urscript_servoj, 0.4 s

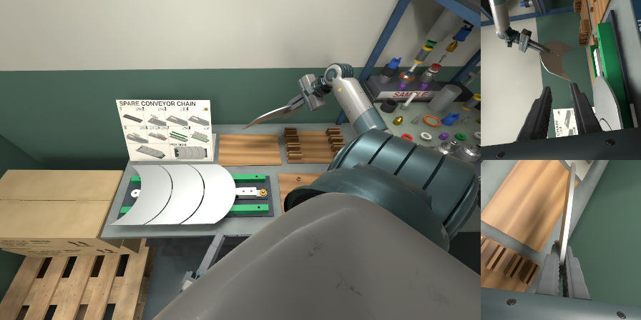R joints -11 48 37 95 -114 80 85, 481 -682 252, 55 12 -83, 82 -28 50, 6. L joints 15 31 -93 105 67 28 39, 282 -126 162, 39 -92 3, 1 -2 -100, 30. Torso joints 896. Base. Head -43 54. Camera 107 -53 851, 43 -40 -81, -68 -73 0
servoj([-0.1977, 0.8334, 0.6416, 1.6567, -1.9944, 1.3984, 1.4860]) # right
rq_move(242) # right
servoj([0.2586, 0.5331, -1.6276, 1.8356, 1.1777, 0.4877, 0.6779]) # left
rq_move(194) # left
set_torso([0.896])
set_base([0.000, 0.000, 0.0000])
set_head([-0.7499, 0.9478])

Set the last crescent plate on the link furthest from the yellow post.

servoj([-0.3358, 0.5770, 0.7564, 1.8096, -1.8017, 1.2828, 1.1208]) # right
rq_move(255) # right
servoj([0.2593, 0.5321, -1.6293, 1.8324, 1.1754, 0.4903, 0.6807]) # left
set_torso([0.897])
set_base([0.000, 0.000, 0.0004])
